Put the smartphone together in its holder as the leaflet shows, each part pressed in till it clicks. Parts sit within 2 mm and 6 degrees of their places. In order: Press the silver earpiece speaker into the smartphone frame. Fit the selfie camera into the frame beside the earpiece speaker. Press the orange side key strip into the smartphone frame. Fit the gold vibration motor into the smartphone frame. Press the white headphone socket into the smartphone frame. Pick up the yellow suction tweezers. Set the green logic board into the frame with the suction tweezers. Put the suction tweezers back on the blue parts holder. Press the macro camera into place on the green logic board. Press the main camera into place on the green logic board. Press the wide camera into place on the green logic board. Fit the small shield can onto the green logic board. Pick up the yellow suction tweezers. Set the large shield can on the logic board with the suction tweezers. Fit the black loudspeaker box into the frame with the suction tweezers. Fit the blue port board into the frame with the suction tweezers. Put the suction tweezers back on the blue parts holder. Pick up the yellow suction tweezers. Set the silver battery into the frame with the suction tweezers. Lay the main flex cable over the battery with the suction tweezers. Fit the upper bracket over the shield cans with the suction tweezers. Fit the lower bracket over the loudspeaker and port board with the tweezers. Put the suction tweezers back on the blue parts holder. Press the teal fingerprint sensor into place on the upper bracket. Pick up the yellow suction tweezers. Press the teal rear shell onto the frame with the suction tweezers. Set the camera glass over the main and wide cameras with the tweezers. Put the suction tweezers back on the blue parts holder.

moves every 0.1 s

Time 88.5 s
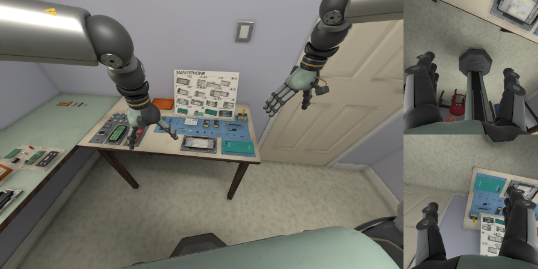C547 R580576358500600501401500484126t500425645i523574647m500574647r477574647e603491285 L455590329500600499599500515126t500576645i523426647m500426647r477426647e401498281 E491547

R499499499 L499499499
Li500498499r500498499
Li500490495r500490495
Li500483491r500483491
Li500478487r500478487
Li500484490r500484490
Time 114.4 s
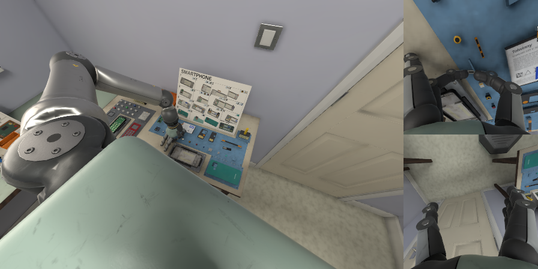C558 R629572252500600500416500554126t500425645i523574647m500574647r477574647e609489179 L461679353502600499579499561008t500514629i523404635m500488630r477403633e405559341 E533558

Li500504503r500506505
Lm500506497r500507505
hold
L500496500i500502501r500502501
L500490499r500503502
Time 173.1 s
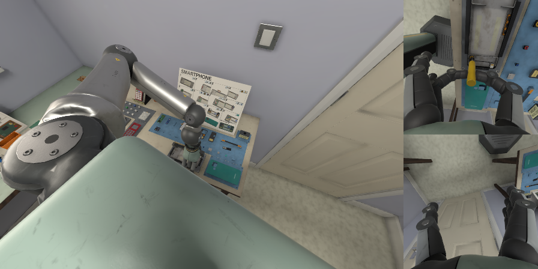C558 R629572252500600500416500554126t500425645i523574647m500574647r477574647e609489180 L488662312498600494540506592008t500515628i523422645m500490630r477423645e434560354 E533558

L499500499500512500500
L500500500500509500500
L499500500500503500500
L499500500500494500500
L499500500500487500500
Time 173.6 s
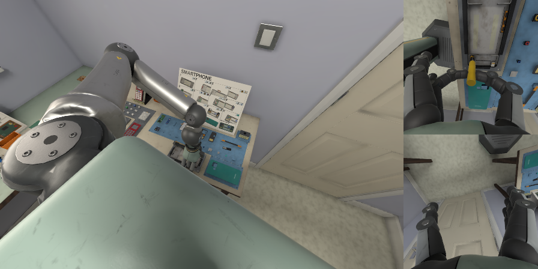C558 R629572252500600500416500554126t500425645i523574647m500574647r477574647e609489179 L488662312498600494543506590008t500515628i523422645m500490630r477423645e436559354 E533558

L499500500500484500500
L499500500500485500500t500480486m500531474
L499500500500491500500
L499500500500498500500
L499500499500506500500
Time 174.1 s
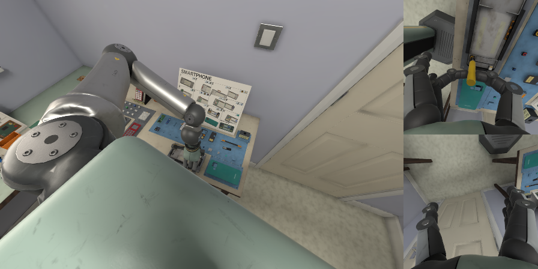C558 R629572252500600500416500554126t500425645i523574647m500574647r477574647e609489179 L488662312499600494527507596008t500515629i523422645m500490631r477423645e434560354 E533558

L499501499501512500500
L499503499501509500500
L498505500500504500500
L498506500
hold
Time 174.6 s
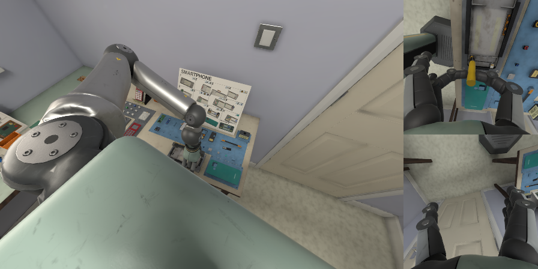C558 R629572252500600500416500554126t500425645i523574647m500574647r477574647e609489180 L488662312498600494539506592008t500515628i523422645m500489630r477423645e435560354 E533558

hold
hold
L498498500
L499491501
L507489509
L514492517
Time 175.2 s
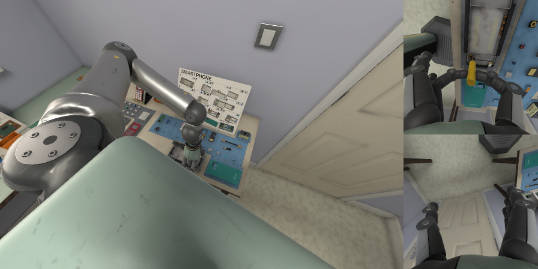C558 R629572252500600500416500554126t500425645i523574647m500574647r477574647e609489179 L489659313498600494539506592008t500515629i523422645m500490631r477423645e435558354 E533558

L518497521
L518500521e512494502
L511504513
L503506504
L498509499
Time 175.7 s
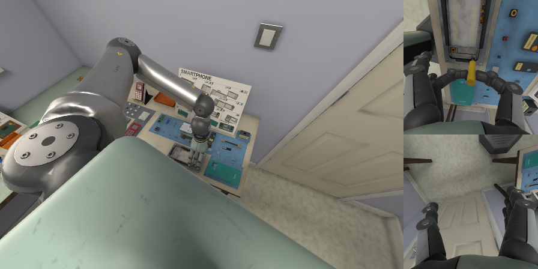C558 R629572252500600500416500554126t500425645i523574647m500574647r477574647e609489179 L496660322497600494539507592008t500515629i523422645m500490631r477423645e439556355 E533558

L497510500
L497507500
hold
hold
hold
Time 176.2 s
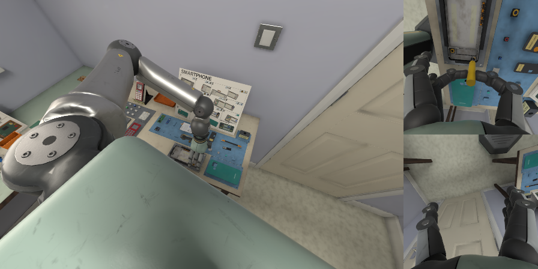C558 R629572252500600500416500554126t500425645i523574647m500574647r477574647e609489180 L496662322498600494539506592008t500515628i523422645m500489630r477423645e439558355 E533558

L498497500
L497489501
L492481506
L484479514
L473485526500499500500
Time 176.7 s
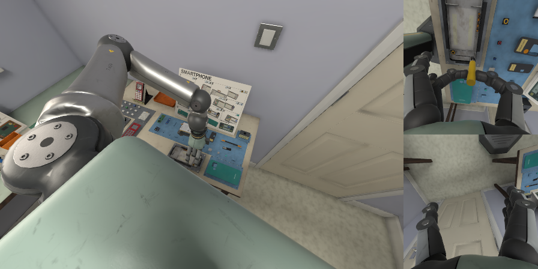C558 R629572252500600500416500554126t500425645i523574647m500574647r477574647e608489179 L492655325498600494539506592008t500515629i523422645m500490631r477423645e432553354 E533558

L465493536
L460497541e452493483
L459499541500499500500e458493482
L459499541
L460499540
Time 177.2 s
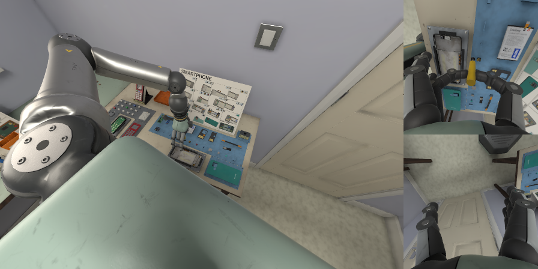C558 R629572252500600500416500554126t500425645i523574647m500574647r477574647e609489179 L472653346499600494537506593007t500515629i523422645m500490631r477423645e408550344 E533558

L461499540
L460500541501499501500
L460500541
L460499541
L460499540500499500500
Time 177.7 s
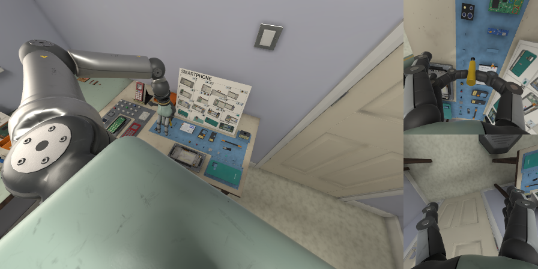C558 R629572252500600500416500554126t500425645i523574647m500574647r477574647e609489179 L450653369499600494536506593007t500515629i523422645m500490631r477423645e397550337 E533558

L461499540e498497499
L462502538501499501500
L467505534
L475509524
L485509516
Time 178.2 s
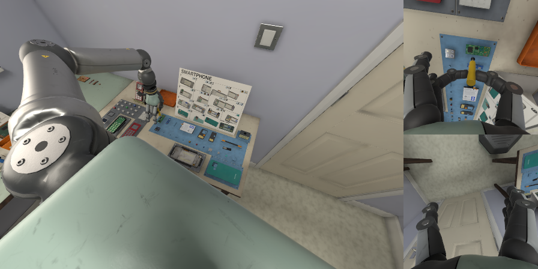C558 R629572252500600500416500554126t500425645i523574647m500574647r477574647e609489179 L432656388499600493535507594007t500515629i523422645m500490631r477423645e398550337 E533558

L493505507
hold
hold
hold
hold
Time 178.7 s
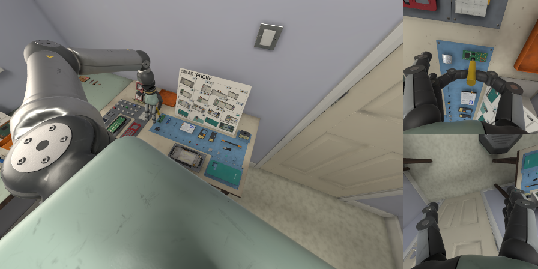C558 R629572252501600500416500554126t500425645i523574647m500574647r477574647e609489179 L430658390498600494535506594007t500515629i523422645m500490631r477423645e399551338 E533558

hold
L501499499
hold
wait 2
L501506499500502499500
L501512499499504499500
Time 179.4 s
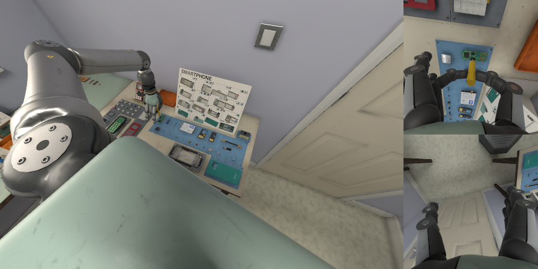C558 R629572252500600500416500554126t500425645i523574647m500574647r477574647e609489179 L430658390499600494535506593007t500515629i523422645m500490631r477423645e400551338 E533558

L501512499
L501509500
L499506499
L499505499
hold
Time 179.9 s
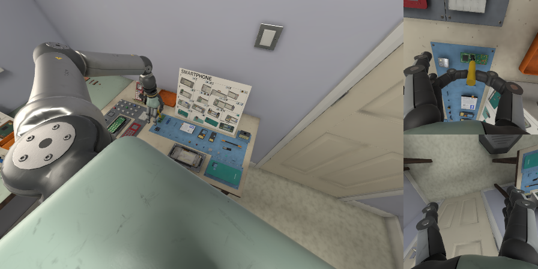C558 R629572252500600500416500554126t500425645i523574647m500574647r477574647e609489179 L430663390499600493538507592008t500515628i523422645m500490631r477423645e402553340 E533558

hold
hold
L499495499
L500487497
L504479491
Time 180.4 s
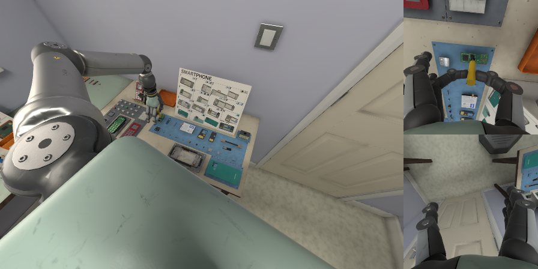C558 R629572252500600500416500554126t500425645i523574647m500574647r477574647e609489179 L431661390499600493538507592008t500515629i523422645m500490631r477423645e401552339 E533558

L509476480
L517482466
L524490454
L527496449
L528498447
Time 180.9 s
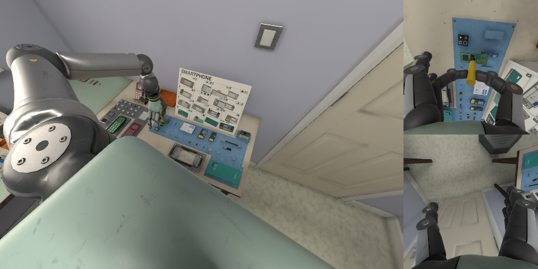C558 R629572252500600500416500554126t500425645i523574647m500574647r477574647e609489179 L440654371499600494538506592007t500515629i523422645m500490631r477423645e392551332 E533558

L527499447e496499497
L527499447e499499500
L528499446e504499505
L527501446
L526504450
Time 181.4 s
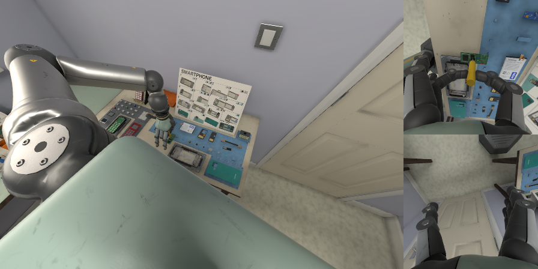C558 R629572252500600500416500554126t500425645i523574647m500574647r477574647e609489180 L455654343498600494538506592007t500515629i523422645m500490631r477423645e393551333 E533558

L523510455
L517513467
L510513479500500499500
L504507490
hold
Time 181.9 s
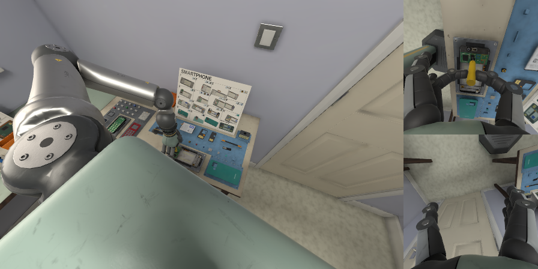C558 R629572252500600500416500554126t500425645i523574647m500574647r477574647e609489179 L463659328499600494538506592007t500515629i523422645m500490631r477423645e400554339 E533558

hold
hold
hold
hold
hold
L499500500
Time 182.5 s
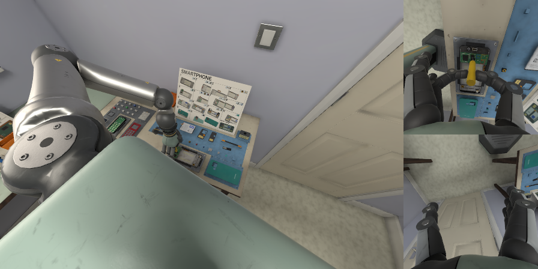C558 R629572252500600500416500554126t500425645i523574647m500574647r477574647e609489179 L463659328499600494538506592007t500515629i523422645m500490631r477423645e400554339 E533558

hold
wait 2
L500500499
L499501499
L499503499
L499505499
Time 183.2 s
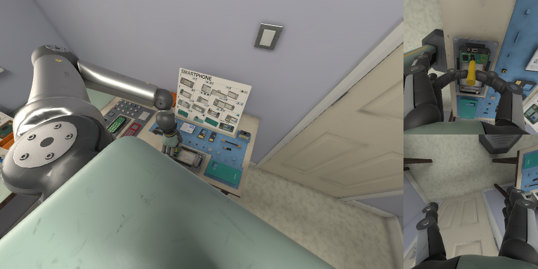C558 R629572252500600500416500554126t500425645i523574647m500574647r477574647e609489179 L463660328499600494538506592007t500515629i523422645m500490631r477423645e400554339 E533558

L500504499
L499503499
L499502499
hold
hold
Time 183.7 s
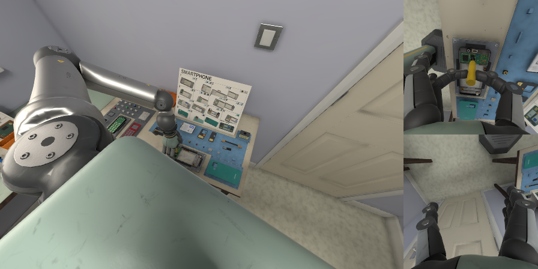C558 R629572252500600500416500554126t500425645i523574647m500574647r477574647e609489180 L463662328499600494538506592008t500515629i523422645m500490631r477423645e400555339 E533558

hold
L501502503493500502500
L502502507487500505500
L503503509484501507500e530497519
L504503509483501507500
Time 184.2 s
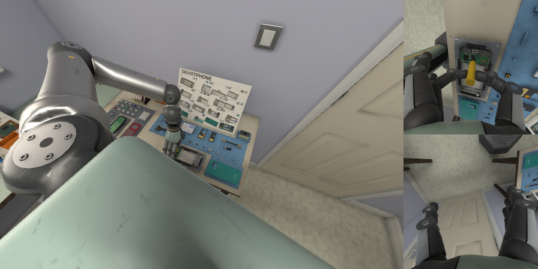C558 R630572252500600500416500554126t500425645i523574647m500574647r477574647e609489180 L464662331492597476538526589008t500515628i523422645m500489631r477423645e407554344 E533558

L504503508485500506500
L503503506489500505500
L500503503494500503500
L499502500
L499499499
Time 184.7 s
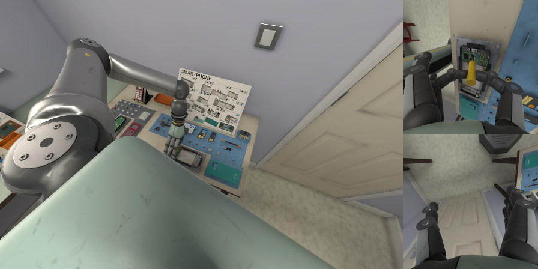C558 R629572252500600500416500554126t500425645i523574647m500574647r477574647e609489179 L465662333486592462536540584008t500515628i523422645m500489630r477423645e417554348 E533558

L499496499
L499493499
L500490499501501499500
L502492497503508496500
L503495495506516491500
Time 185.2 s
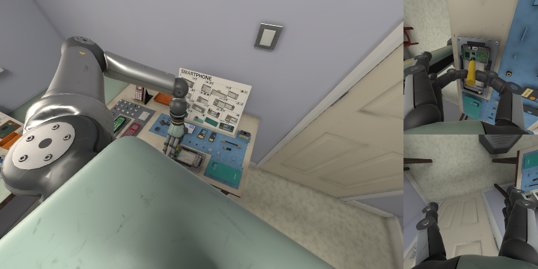C558 R629572252500600500416500554126t500425645i523574647m500574647r477574647e609489179 L465659332487593467544536582007t500515629i523422645m500490631r477423645e415553347 E533558

L505497493509524487500
L507497492511531484500
L508497491511534482500
L507498491509534481500
L507499492507534480500
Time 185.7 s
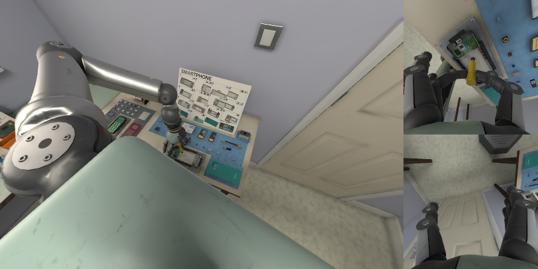C558 R629572252500600500416500554126t500425645i523574647m500574647r477574647e609489179 L469658329503599486586505550007t500515629i523422645m500490631r477423645e403553341 E533558

L507500492505534478500
L507501492503533476500
L506502492503531475500
L506502493504529474500
L506502494504528474500
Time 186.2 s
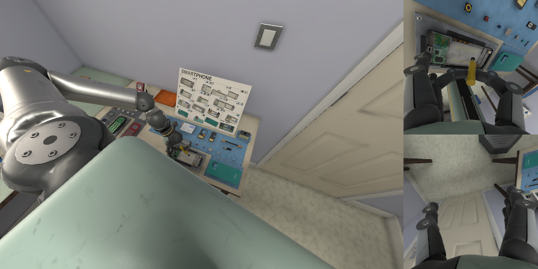C558 R629572252500600500416500554126t500425645i523574647m500574647r477574647e609489180 L475658325541590482589457488007t500515629i523422645m500490631r477423645e386554325 E533558

L505502495505522479500
L504502496505515484500
L502504497503508491500
L499508498
L499511499
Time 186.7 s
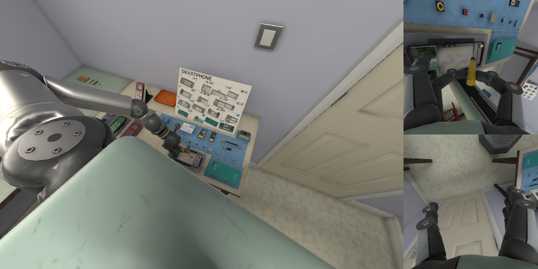C558 R630572252500600500416500554126t500425645i523574647m500574647r477574647e609489180 L477661323553582478575442469007t500515629i523422645m500490631r477423645e383555322 E533558

L498513500
L497513500499500499500
L498512500
hold
hold
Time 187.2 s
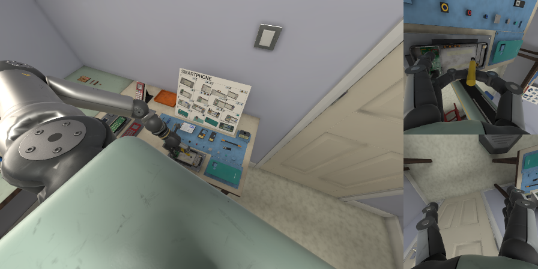C558 R630572253500600501416500554126t500425645i523574647m500574647r477574647e609489181 L476662325550584480578446467007t500515629i523427647m500490631r477426646e383555323 E533558

L500501500
L501491500
L510481503495498497500
L520476506495495501500
L535481511493487507500
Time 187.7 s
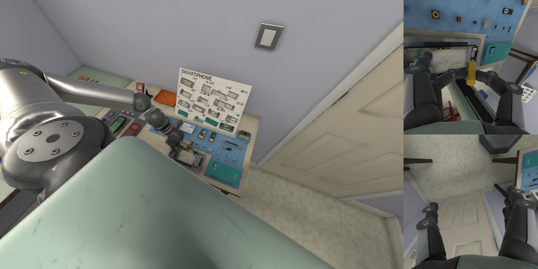C558 R630571252501600500416500554126t500425645i523574647m500574647r477574647e610489180 L481655325552583478578444473007t500515629i523423645m500490631r477423645e384554323 E533558

L547489516490478514500
L553494519490473517500
L553497520491472518500
L553497519492471518500
L551497518494470517500
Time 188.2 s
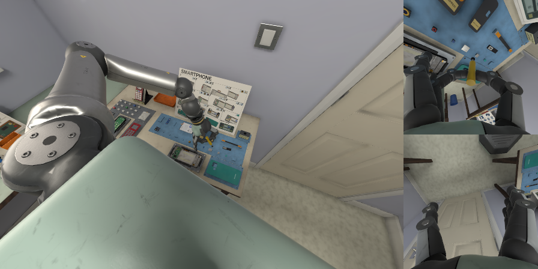C558 R629572252501600500416500554126t500425645i523574647m500574647r477574647e609489179 L509653337532593483592474529007t500515629i523423645m500490631r477423645e415556347 E533558

L551497517495469517500
L551497518496469516500
L552497519498468516500
L552498519500468516500e584496501
L552498518501469515500
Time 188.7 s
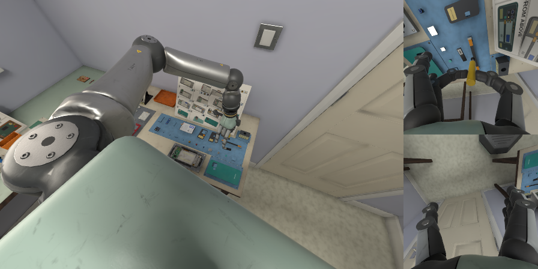C558 R629572252501600500416500554126t500425645i523574647m500574647r477574647e609489179 L537652348509599490564502577007t500515629i523423645m500490631r477423645e458555355 E533558

L552499518502472513500e584495484
L552502518502478509500e579494477
L548503519503486506500
L535503515
L522502510
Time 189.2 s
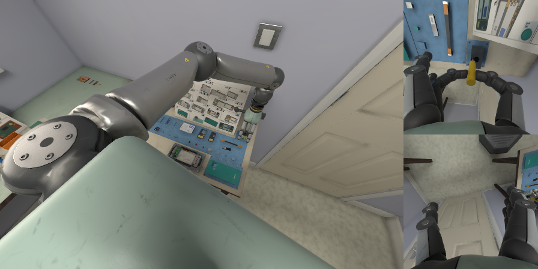C558 R629572252500600500416500554126t500425645i523574647m500574647r477574647e608489179 L560653358498600493538507592007t500515629i523423645m500490631r477423645e495554344 E533558

L509501506
hold
L498500500
hold
hold
